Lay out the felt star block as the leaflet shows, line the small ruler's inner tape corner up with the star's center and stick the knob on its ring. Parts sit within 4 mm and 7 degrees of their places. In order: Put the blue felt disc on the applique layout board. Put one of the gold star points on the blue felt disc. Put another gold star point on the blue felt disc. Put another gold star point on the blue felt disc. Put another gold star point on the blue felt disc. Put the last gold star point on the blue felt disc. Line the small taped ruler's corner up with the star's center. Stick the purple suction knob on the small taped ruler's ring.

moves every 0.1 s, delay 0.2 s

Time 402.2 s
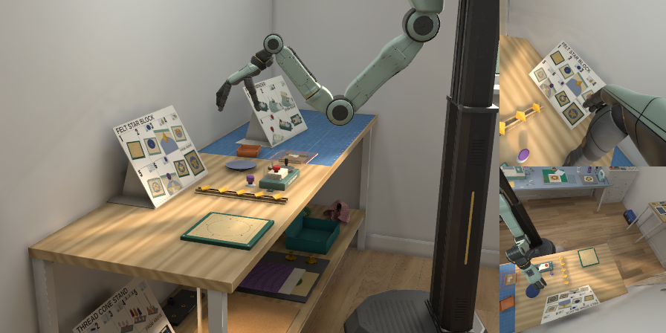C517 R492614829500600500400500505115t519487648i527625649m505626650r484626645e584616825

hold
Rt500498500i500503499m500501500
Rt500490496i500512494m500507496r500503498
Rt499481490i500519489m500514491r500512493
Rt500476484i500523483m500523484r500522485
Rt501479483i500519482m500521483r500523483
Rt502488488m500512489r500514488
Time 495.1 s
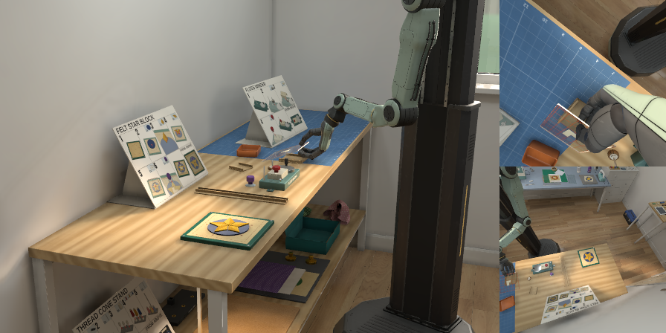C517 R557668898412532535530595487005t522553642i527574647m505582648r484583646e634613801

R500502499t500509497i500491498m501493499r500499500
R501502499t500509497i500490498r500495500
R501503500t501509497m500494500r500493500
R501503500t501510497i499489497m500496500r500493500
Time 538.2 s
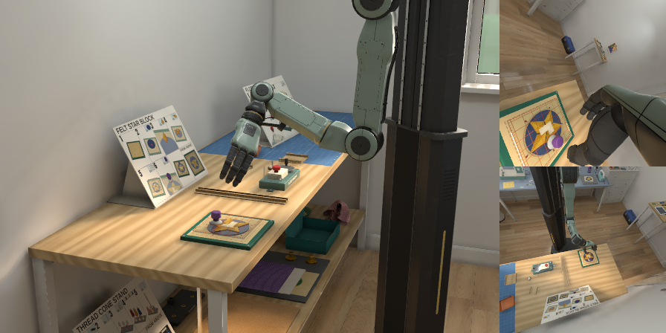C517 R490640705458591501498500400069t519512648i527601650m505600650r484601646e585614704

done
